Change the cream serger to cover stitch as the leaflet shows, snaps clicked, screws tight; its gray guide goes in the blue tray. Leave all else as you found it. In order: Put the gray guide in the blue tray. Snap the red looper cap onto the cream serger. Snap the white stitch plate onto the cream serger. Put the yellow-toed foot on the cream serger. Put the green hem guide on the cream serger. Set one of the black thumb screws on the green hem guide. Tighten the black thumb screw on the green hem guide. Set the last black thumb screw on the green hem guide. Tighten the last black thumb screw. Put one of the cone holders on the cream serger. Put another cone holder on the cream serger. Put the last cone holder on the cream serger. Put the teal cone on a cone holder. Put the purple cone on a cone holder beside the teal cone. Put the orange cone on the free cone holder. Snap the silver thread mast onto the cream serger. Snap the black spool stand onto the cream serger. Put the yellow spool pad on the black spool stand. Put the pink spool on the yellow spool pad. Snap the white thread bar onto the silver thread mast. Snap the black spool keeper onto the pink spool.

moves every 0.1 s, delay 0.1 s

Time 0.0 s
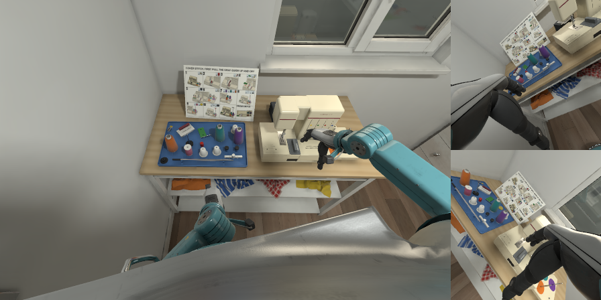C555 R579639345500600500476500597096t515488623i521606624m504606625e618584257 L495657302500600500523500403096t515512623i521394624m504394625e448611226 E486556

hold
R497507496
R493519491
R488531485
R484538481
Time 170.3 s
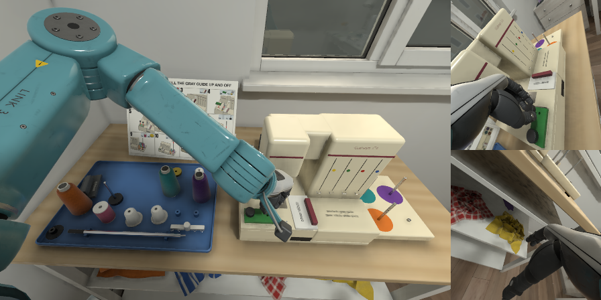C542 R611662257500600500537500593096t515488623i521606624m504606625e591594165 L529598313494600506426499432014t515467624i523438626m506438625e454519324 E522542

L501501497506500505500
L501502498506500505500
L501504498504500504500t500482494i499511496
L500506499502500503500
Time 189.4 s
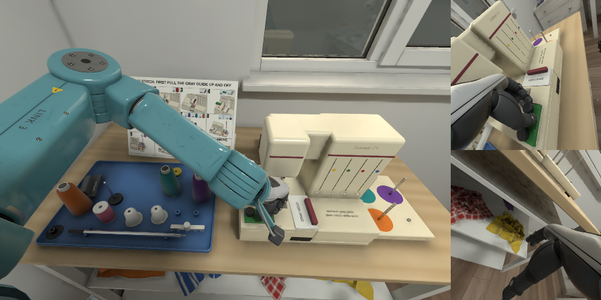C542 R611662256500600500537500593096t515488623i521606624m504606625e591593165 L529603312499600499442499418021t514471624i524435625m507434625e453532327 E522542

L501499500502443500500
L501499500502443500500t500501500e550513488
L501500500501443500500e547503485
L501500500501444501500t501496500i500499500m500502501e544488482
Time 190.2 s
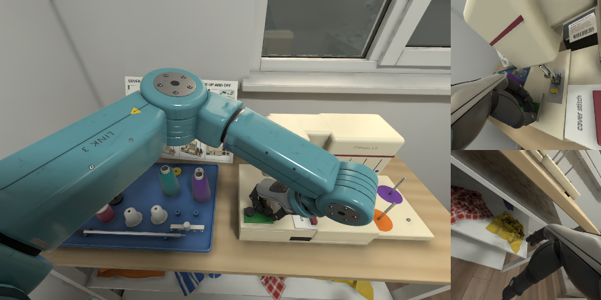C542 R611662256500600500537500593096t515488623i521606624m504606625e591594165 L529603312500600500577500436019t515469625i524435625m507436626e484538318 E522542

L500500500500526500500t503477491i498512497m499511495e489502506
L500500501500547500500t503474489i498513496m499512494
L499500501500555500500t502476490m500512495
L499500501500556500500t502477491e467480512
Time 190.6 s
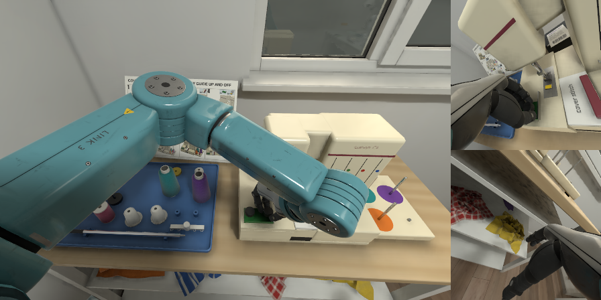C542 R611662257500600500537500593096t515488623i521606624m504606625e591593165 L529603312500600500531500405014t516466624i523437625m506438624e476536322 E522542

L500500501500557500500m500511496
L500499501500557500500t501478492i499511497m500510496e454483511
L500500501499557500500t501479492i499510497
L500500501499556500500t501480492i499509497m500509496e448488505
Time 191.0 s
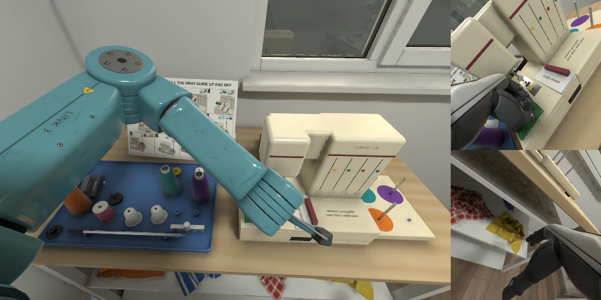C542 R611662256500600500537500593096t515488623i521606624m504606625e591593165 L529603312499600500451500413014t515467624i524437625m506438625e458529326 E522542

L501500501499556500500t501481493
L501500500500554500500t501482494i499508498m500508497e465485498
L500500500499546499500
L500500499499538499500
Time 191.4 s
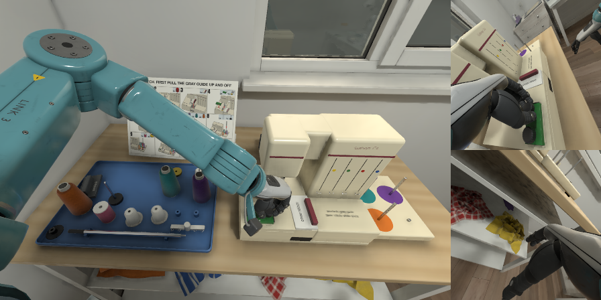C542 R611662257500600500537500593096t515488623i521606624m504606625e591594165 L529603312499600500404499471015t515467624i524437625m506438625e443523326 E522542

L501500499499533500500t500483494
L501499500500522499500e512476493
Lt501484495i499506498m500507497
Lt501485495
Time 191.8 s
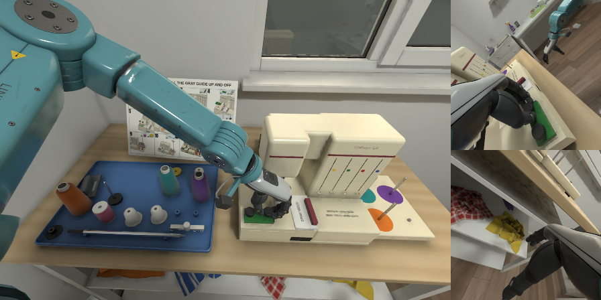C542 R611662256500600500537500593096t515488623i521606624m504606625e591593165 L529603313500600500400500502015t515467624i524438625m507437625e445515323 E522542

hold
Lt500489497i499504499m500505499
Lt500495499i499502500m500502500
L501500499t500501500i500499500m500499500e499503501
Re500500500 L501501498500490501500i500499500e490520506
L500501498500476501500t500501500i500498500m500498500e485537509
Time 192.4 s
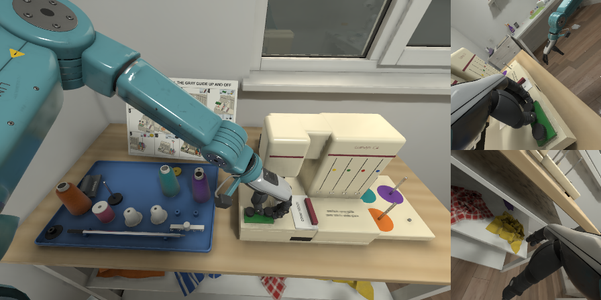C542 R611662256500600500537500593096t515488623i521606624m504606625e591593165 L529603312500600500400500501018t514470625i524437625m507437625e444518324 E522542

L500500500500468500500t501501500i500497500m500498500e490540508
L500500501501461499500i500499500
L500501501501452500500m500499499e522520504
L501499500501446499500
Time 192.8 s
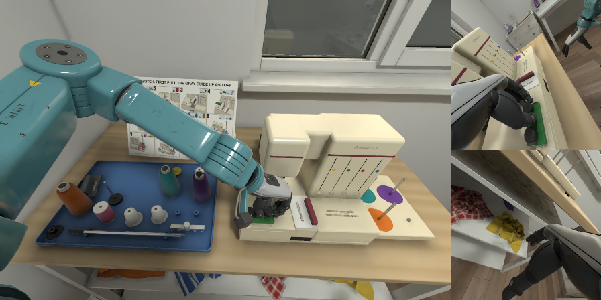C542 R611662256500600500537500593096t515488623i521606624m504606625e591593165 L529603312499600500412499452021t515471624i524435625m507434625e445531327 E522542

L501499499501444499500t500501500m500501500e549511498
L501500500501444500500i500499500m500501500
L501500501501444501500t500501500e552513491
L500500500501444501500e550509487
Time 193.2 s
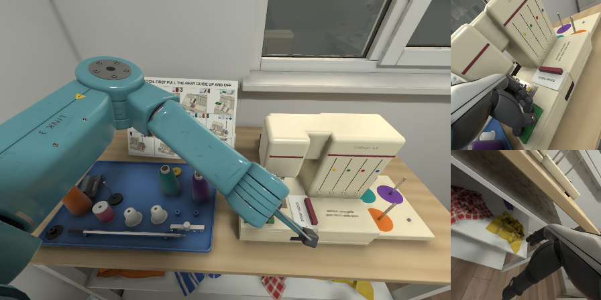C542 R611662256500600500537500593096t515488623i521606624m504606625e591594165 L529603312500600499474499403022t515471624i524435625m507435625e465537325 E522542

L500500499501444501500m500499500e547494484
L500500499501444501500t500495500i500505500m500504500e544485481
L501499500501444500500e535492483
L501499500501457500500e518508491
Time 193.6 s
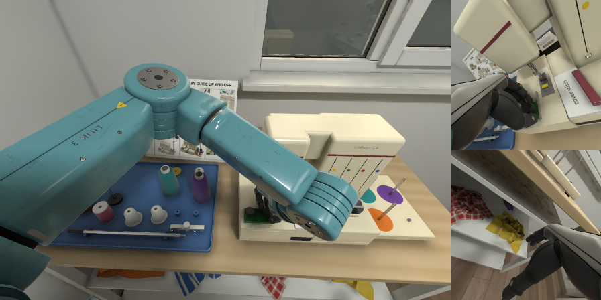C542 R611662257500600500537500593096t515488623i521606624m504606625e591594165 L529603312500600500553500416019t515470625i524436625m507436625e482534319 E522542

L500500500500479501500t501496498i499501499m499502499
L500500500500507501500t502488496i498505498m499506497
L500500500500534500500t503482493i498507497m499508496
L499500500500550500500t503480493i498509497m500509496
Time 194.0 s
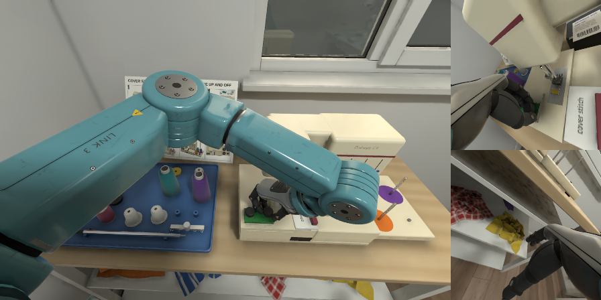C542 R611662257500600500537500593096t515488623i521606624m504606625e591594165 L529603312499600500566501425016t515468624i524437625m506437625e482535319 E522542

L499499500500556500500t502477492i499511497m500510496e470481512
L499499500500557500500t502476491i498512496m500511496
L500499501499556500500e457482512
L500499501499556500500t501477491i498512496
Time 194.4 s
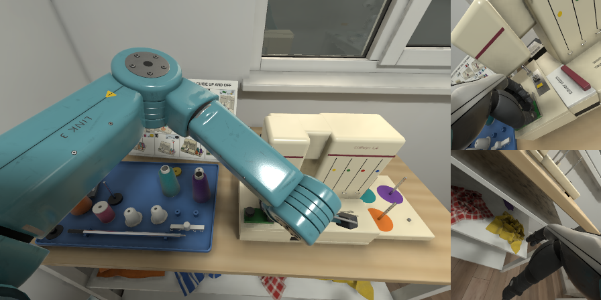C542 R611662257500600500537500593096t515488623i521606624m504606625e591593165 L529603312499600500491500400014t516467624i524438625m506438625e467528324 E522542

L500499501499556500500t500478492i499511497m499510496e448488508
L500500501499557500500t500479492m500509496
L500500500499557500500t500480493i499509497m500508496e457487500
L500500500499550499500t500482494i498508497m500507497
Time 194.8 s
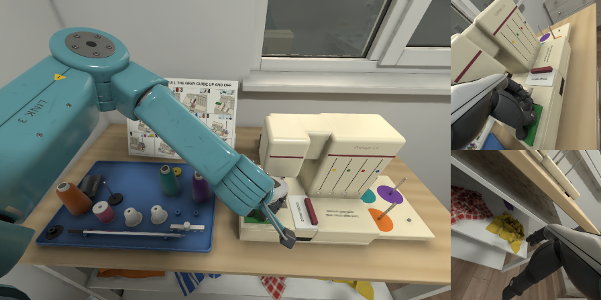C542 R611662256500600500537500593096t515488623i521606624m504606625e592594165 L529603312498600500420499440014t516467624i524438625m506438625e447523326 E522542

L500499500499537499500t500483494i498507497e489482496
L500499500500529499500t500484495
L501500499500526500500m500507497e515469490
L501500500500524500500t499483494i499508498e525464486
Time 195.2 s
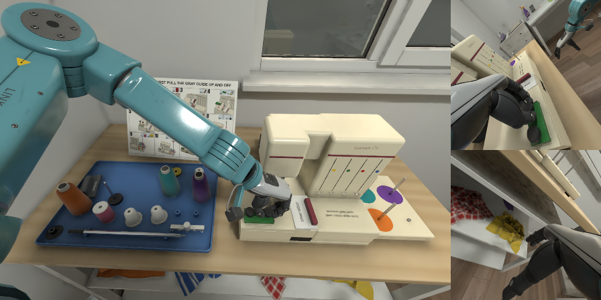C542 R611662257500600500537500593096t515488623i521606624m504606625e591594165 L529604313499600500401499485015t516467624i524438625m506437625e445517324 E522542

L502499501500519500500t500482494m500508497e508490496
L501499501500515499500i499508498e487520508
L501499500499514499500
L501499500500514500500m500507497
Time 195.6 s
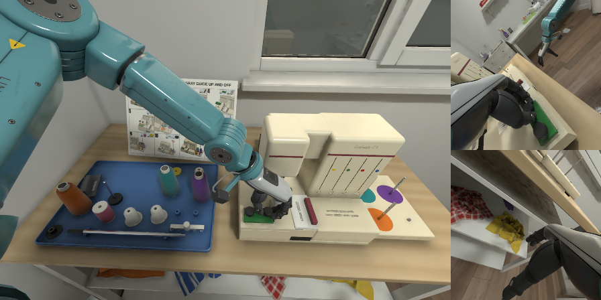C542 R611662256500600500537500593096t515488623i521606624m504606625e592593165 L529603313500600500401500516015t515467624i524438625m506438625e446516324 E522542

L501499500500514500500t499483494e488533508
L501499500500514500500t499484495i499507498
L501499500500514500500m500506498e493529505
L501499500500513500500t499487496i499505498m500505498
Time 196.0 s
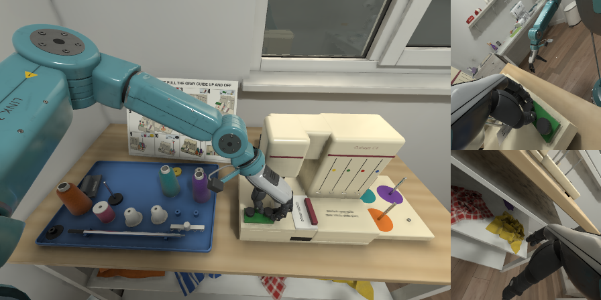C542 R611662257500600500537500593096t515488623i521606624m504606625e592594165 L529603313499600500407499536015t515468624i524438625m506438625e442528326 E522542

L501499500500509500500t500494498i499502499m500502499
Lt500500499i500499500m500499500
L501499500500493500500t500501500i500499500
L500500500500482500500t500501500i500498500m500498500e499480497
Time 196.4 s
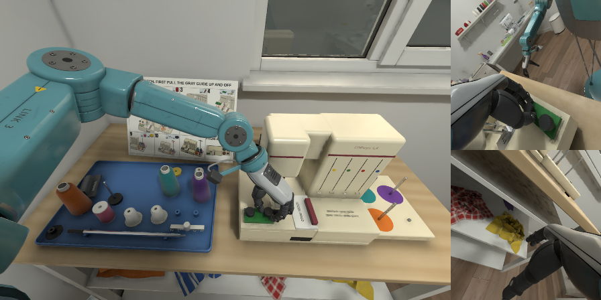C542 R611662256500600500537500593096t515488623i521606624m504606625e591594165 L529603313499600501411499545018t516470624i524437625m506437625e441530327 E522542

L500500500500477500500t500501500i500498500m500497500
L500500499500476500500i500498500m500498500
Re500500500 L499500499500475500500i500499500m500499500e503484496
L499500498499474500500m500501500e491510502
